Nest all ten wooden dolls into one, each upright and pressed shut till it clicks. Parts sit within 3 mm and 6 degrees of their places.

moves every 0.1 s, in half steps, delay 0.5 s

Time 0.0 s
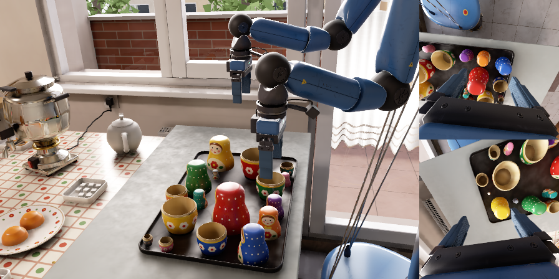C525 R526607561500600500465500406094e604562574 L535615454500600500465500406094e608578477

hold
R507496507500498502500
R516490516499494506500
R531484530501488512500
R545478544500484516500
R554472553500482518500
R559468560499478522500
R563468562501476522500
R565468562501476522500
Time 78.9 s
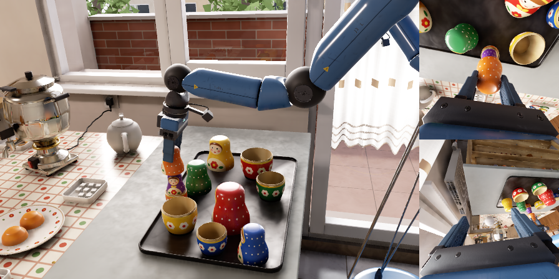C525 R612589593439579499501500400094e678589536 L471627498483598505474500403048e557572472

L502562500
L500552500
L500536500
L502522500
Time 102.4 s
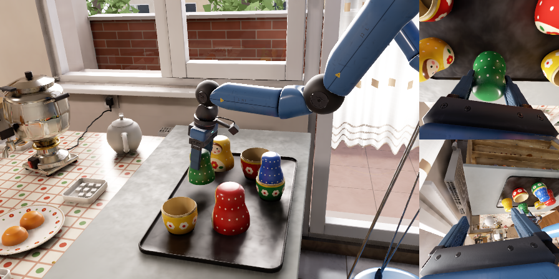C525 R612589593439579499501500400094e678589536 L491642518484598508455500411064e571579476

L593448476500516500500
L595454474498518498500
L591466475498518498500
L583482478500516498500
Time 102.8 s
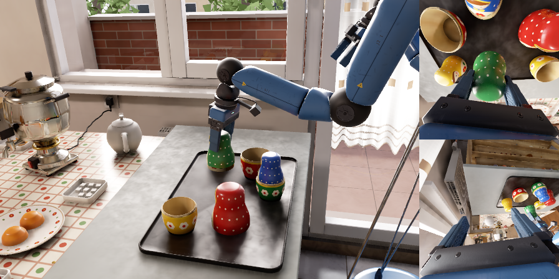C525 R612589593439579499501500400094e678589536 L508626513485598510446500416064e585585469

L560504485500510498500
L535522491500506500500
L515518495
L504506499
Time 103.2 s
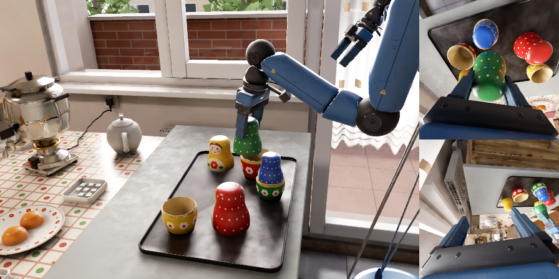C525 R612589593439579499501500400094e678589536 L528614508486598512436500423064e599588462

hold
hold
L500516502
L500536502
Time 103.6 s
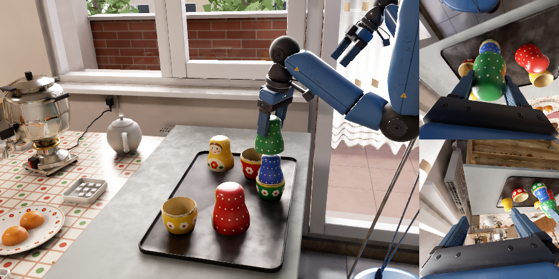C525 R612589593439579499501500400094e678589536 L542614504487598512429500429064e610589455

L500552500
L500562500
L502566500
L502562500
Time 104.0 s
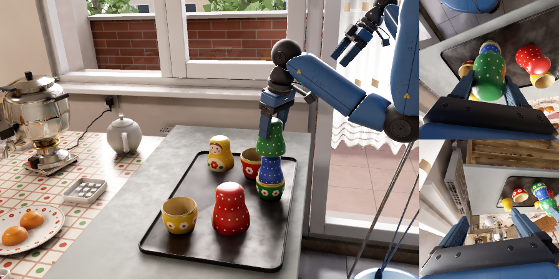C525 R612589593439579499501500400094e678589536 L542615504487598513429500429064e610589455

L500546500
L500532500
L500520500
L500512500
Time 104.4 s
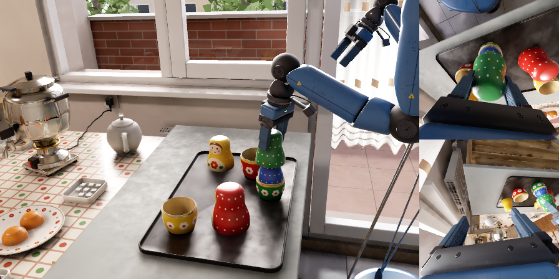C525 R612589593439579500501500400094e678589536 L542626504487598512429500429064e613589453

L500506500
hold
hold
L500506500
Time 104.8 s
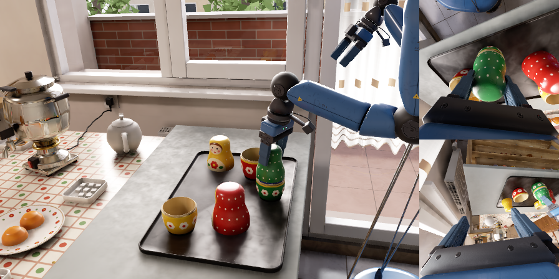C525 R612589593439579500501500400094e678589536 L542637504487598512429500429064e615589451

L500510500
L500514500
L500518500
L500518500500500498500
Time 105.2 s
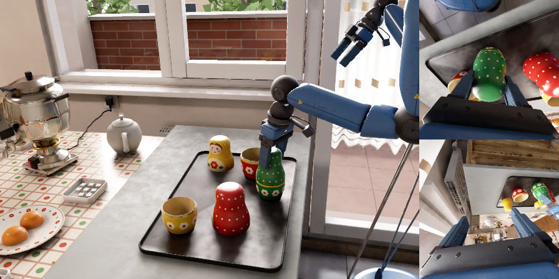C525 R612589593439579500501500400094e678589536 L542639504487598513429500429064e615589451

hold
hold
L502498500
L500476500
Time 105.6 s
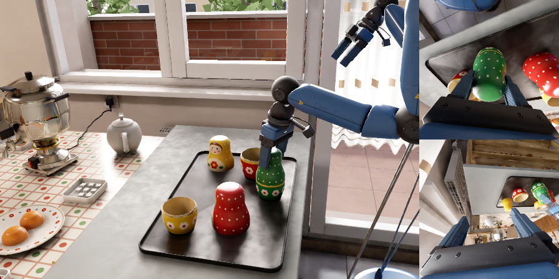C525 R613589593438579500501500400094e678589536 L542639504486598513429499429064e615589451

L494442499
L489416496500496500500
L477406487500490500500
L458408476500484500500
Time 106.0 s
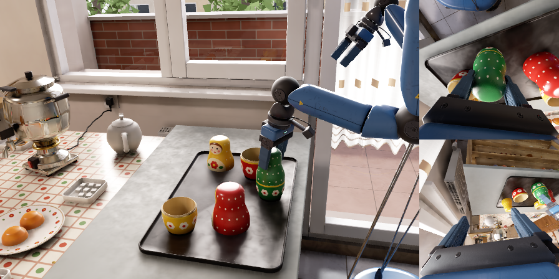C525 R613589593438579500501500400094e679589536 L542639504486598513429499429064e615589451

L438422466500476502500
L422438459500470502500
L413454455500468502500
L408466454501466504500
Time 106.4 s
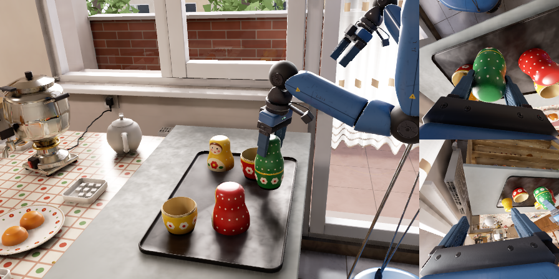C525 R612589593439579500501500400094e678589536 L540626504487598512431500428064e613589453

L408476450501466504500
L407484448500464500500
L407494448500464500500
L406502451498464500500
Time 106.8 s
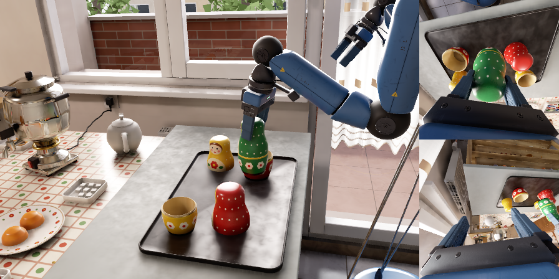C525 R612589593439579499501500400094e678589536 L526610496485598510446500416064e602589459

L408512450498464500500
L410518452500464502500
L419528456500468502500
L431536462500474502500
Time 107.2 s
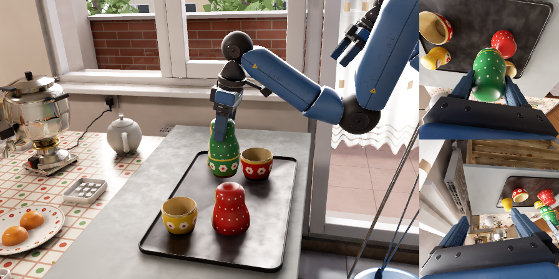C525 R612589593439579499501500400094e678589536 L505606485482598506470501405064e586586462

L456538475498482502500
L477534489498490502500
L493520497
L500504500
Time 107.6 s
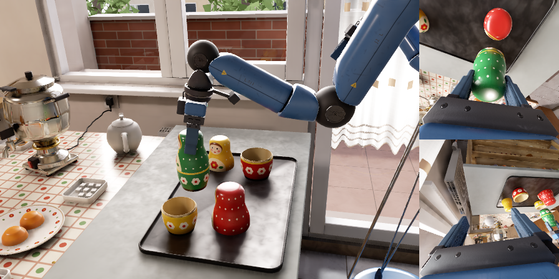C525 R612589593439579499501500400094e678589536 L485610474481598501497500400064e572581462

hold
hold
hold
hold
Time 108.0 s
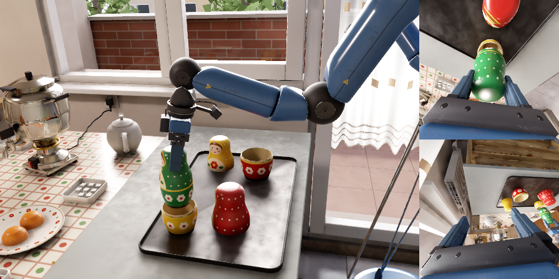C525 R612589593439579500501500400094e678589536 L476618469481598498509500400064e565578461

L502516502
L503536503
L502550502
L502554500
L502556500
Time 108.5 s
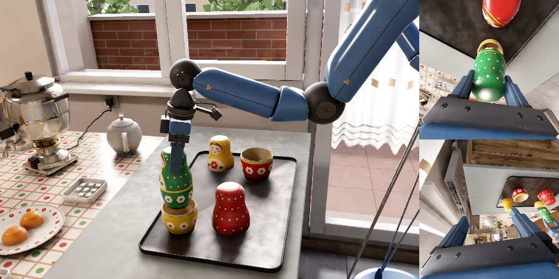C525 R612589593439579500501500400094e678589536 L476618469480598498509500400064e565578461

L502552500
L504538499
L504524499500500500510
L504512499500500500509
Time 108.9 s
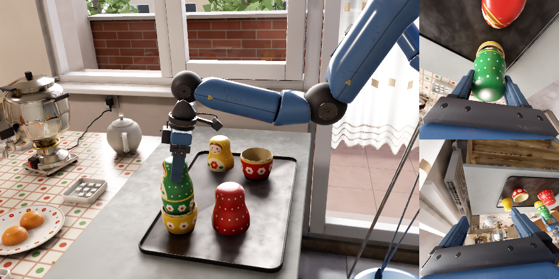C525 R612589593439579499501500400094e678589536 L476627470480598498508500400064e566579461

hold
hold
hold
hold
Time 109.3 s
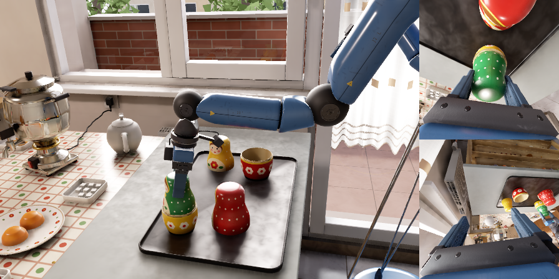C525 R612589593439579500501500400094e678589536 L477637470480598498508500400064e568579461

hold
hold
hold
L500498500
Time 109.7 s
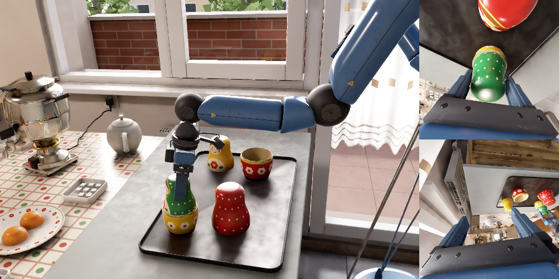C525 R612589593439579499501500400094e678589536 L477638470480598498508500400073e568580461

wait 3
L500480500
L500460500500500500516
L503438503
L505424513500502500500
L513432544500508502500
L524450575501514504500
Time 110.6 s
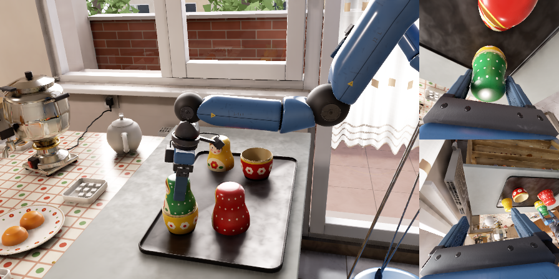C525 R612589593439579500501500400094e678589536 L477638470480598498508500400073e568580461

L530470594499516504500
L532484602499516504500
L534496601501518504500
L533502599501518504500
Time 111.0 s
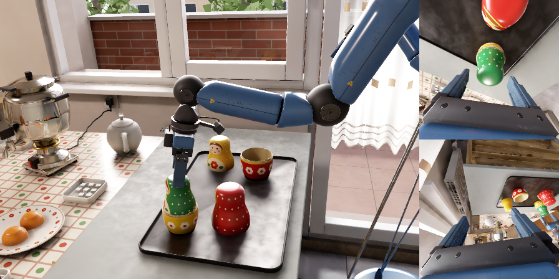C525 R612589593439579500501500400094e678589536 L477625471480598498508500400089e568579461

L531506600501518504500
L531508600503518505500
L531512600503518505500
L531516600501518504500
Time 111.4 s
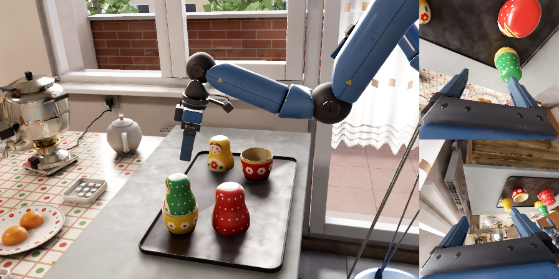C525 R612589593439579500501500400094e679589536 L483618490477597500496499400089e571581467

L531520600501516504500
L531524600503516505500
L531528598503518505500
L530532594503516503500
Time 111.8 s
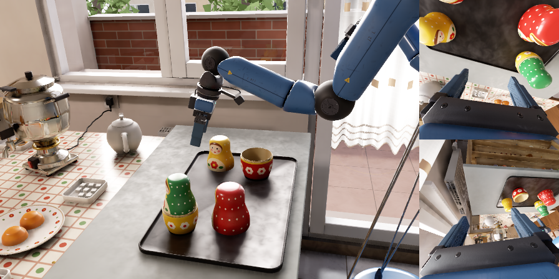C525 R612589593439579500501500400094e678589536 L491619512473596504483500401089e575581473

L528538584503514503500
L524540573503512503500
L516540548502510502500
L507534525
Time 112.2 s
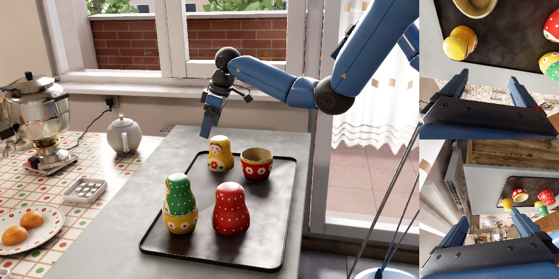C525 R612589593439579500501500400094e678589536 L498623535471595509470500405089e577580480

L504520509
hold
hold
hold
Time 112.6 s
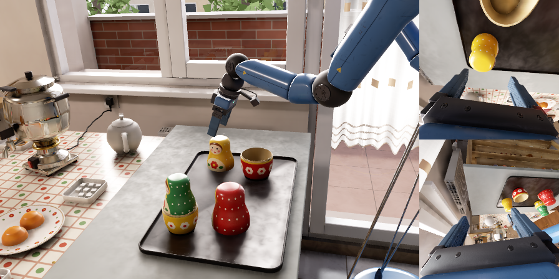C525 R612589593439579500501500400094e678589536 L504632553469594513460500408089e578578488

L500514498
L500530498
L500542500
L500550500
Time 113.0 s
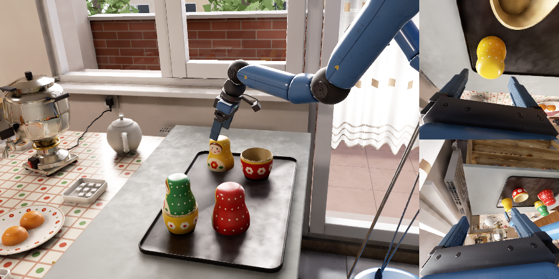C525 R612589593439579500501500400094e678589536 L505637557469594514458500409089e578577489

L500546500
L500536500
L502524500
L502514498
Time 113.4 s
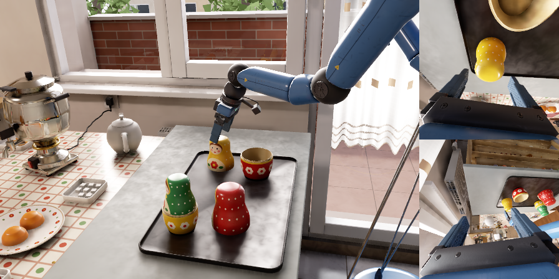C525 R612589593439579499501500400094e678589536 L505640557469594515458500409089e577577489

L500506498
hold
hold
L500500500500500502460
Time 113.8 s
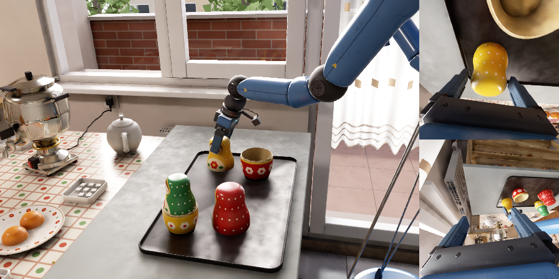C525 R612589593439579500501500400094e678589536 L505650557469594514458500409089e576576491

L502500500500500502460
L502500500500500500460
hold
L500498500500500500460
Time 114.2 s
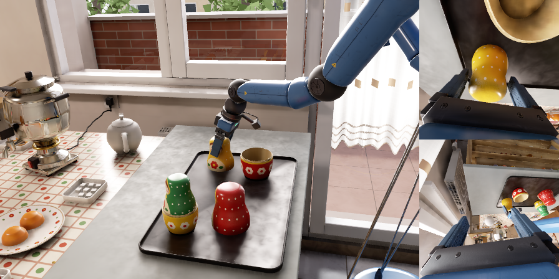C525 R612589593439579500501500400094e678589536 L505652557469594515458500409089e576576491

L500498500500500500460
L500500500500500500490
L500500500500500500490
L500498500500500500490
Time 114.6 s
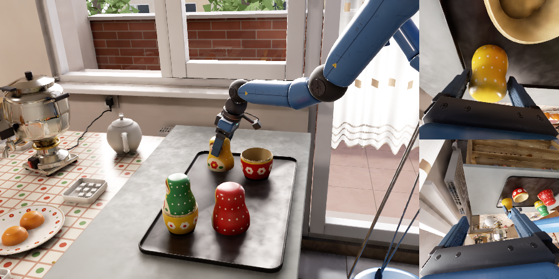C525 R612589593439579499501500400094e678589536 L505652557469594515458500409076e576576491

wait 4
L500482498
L499462494
L493448477
L487438456
L480436435
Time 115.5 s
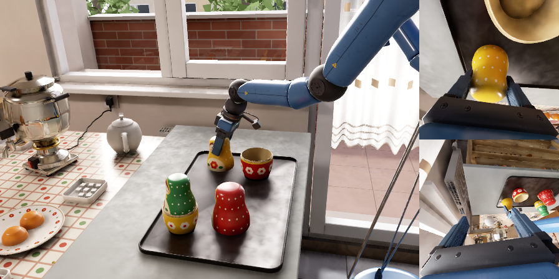C525 R612589593439579499501500400094e678589536 L505652557469594515458500409071e576576491

L476438423
L472442418
L472446414
L471450412
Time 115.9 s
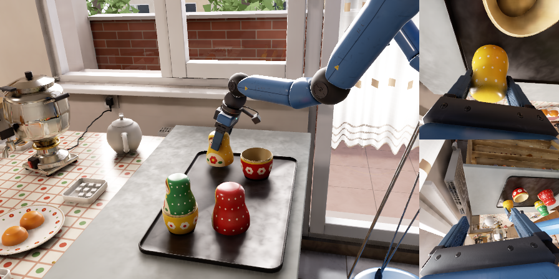C525 R612589593439579499501500400094e678589536 L505645555469594515458500409071e578578488

L471452412
L471454412
L471456410
L471458410
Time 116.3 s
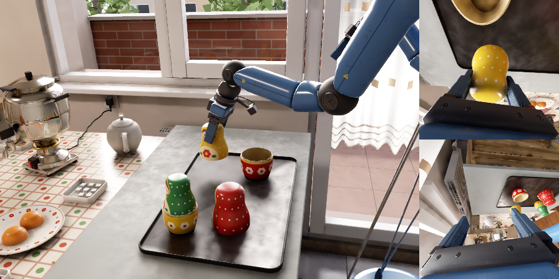C525 R612589593439579499501500400094e678589536 L499631539469594515458501409071e580581479

L468460409
L468462409
L470464406
L470468406
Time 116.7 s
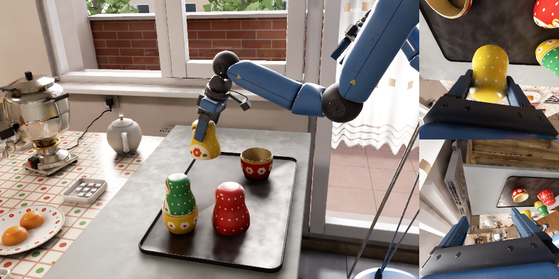C525 R612589593439579499501500400094e678589536 L493620519469594515458501409071e580583472

L470474406
L471482410
L473492420
L482508443
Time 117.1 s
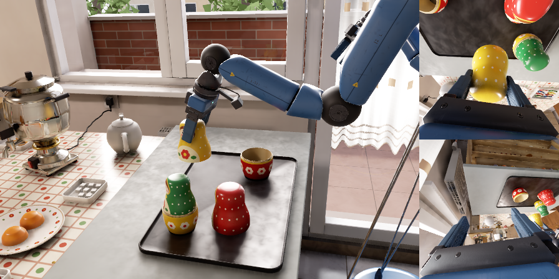C525 R612589593439579499501500400094e678589536 L486611499469594515458501409071e576583466

L489520468
L495514487
hold
L502498500
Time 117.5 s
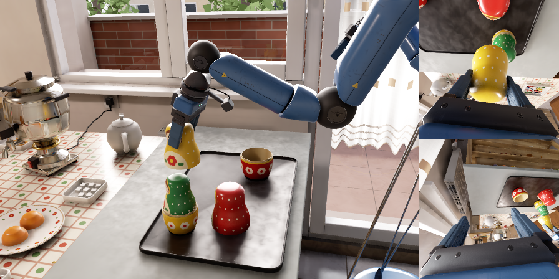C525 R612589593439579499501500400094e678589536 L479606478469594515458501409071e571581461

hold
hold
L500500500
L500508502
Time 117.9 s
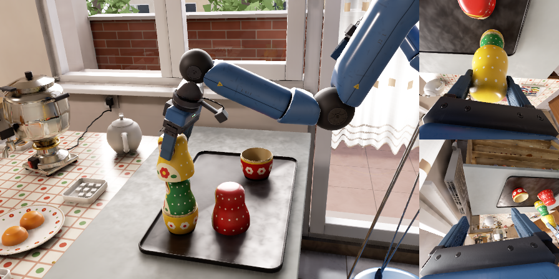C525 R612589593439579500501500400094e678589536 L476608470469594515458500409071e570581458

L502522502
L502538502
L502552500
L500558500
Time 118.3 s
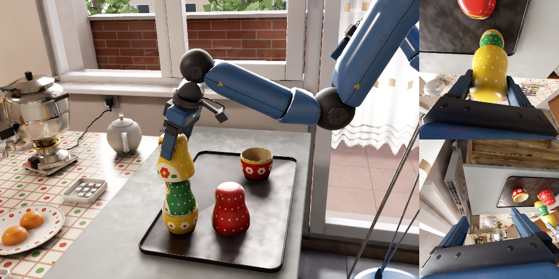C525 R612589593439579500501500400094e678589536 L476608470469594515458500409071e570581458

L500560500
L500558500
L502556500
L502544500
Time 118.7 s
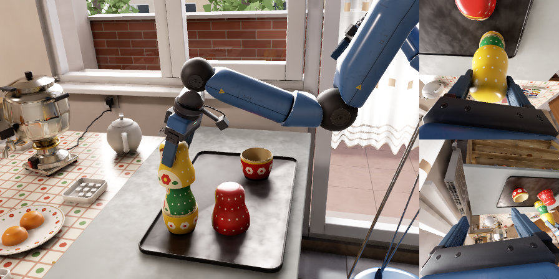C525 R612589593439579499501500400094e678589536 L477615470469594515458500409071e571581458

L500528500500500502500
L500516500
L502512500
L500508500
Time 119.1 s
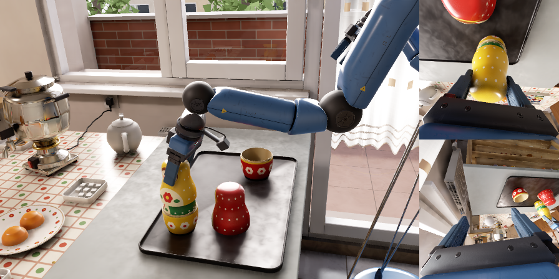C525 R612589593439579500501500400094e678589536 L476628470469594515458500409071e574582458

L500502500
hold
hold
L500506500
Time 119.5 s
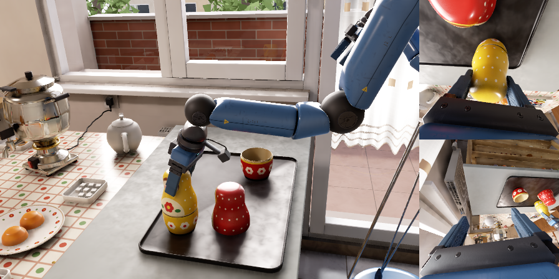C525 R612589593439579500501500400094e678589536 L477634470468594515458500409071e575583458

L500512500
L500514500
L500518500
hold
hold
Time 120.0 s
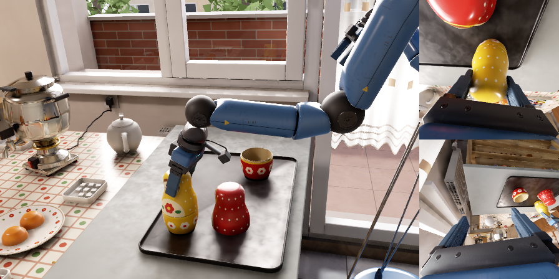C525 R612589593439579499501500400094e678589536 L477635470468594515458500409071e575583457

hold
L502502500
L502482502
L506452509
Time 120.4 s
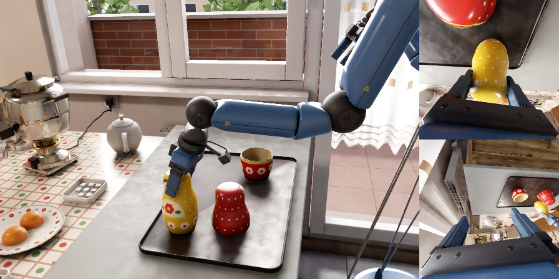C525 R613589593438579499501500400094e679589536 L477635470467593515458500409071e575583457

L514424517
L534422536
L550428553
L557440566
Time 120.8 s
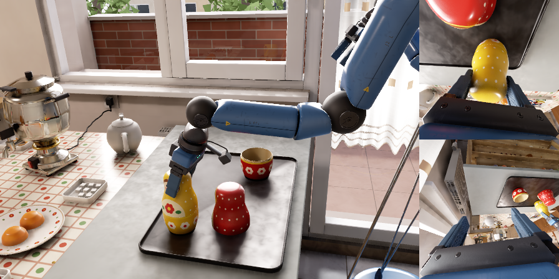C525 R612589593439579499501500400094e679589536 L477635470468594515458500409071e576583457

L558450570
L562462573
L563468575
L565472576
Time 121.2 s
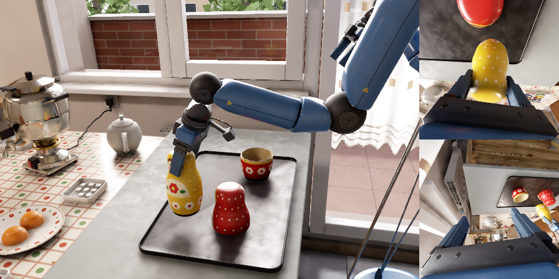C525 R612589593439579500501500400094e678589536 L482621476469594515458500409071e577584459

L567474576500502502500
L567478576
L567484576
L566488578502500500500
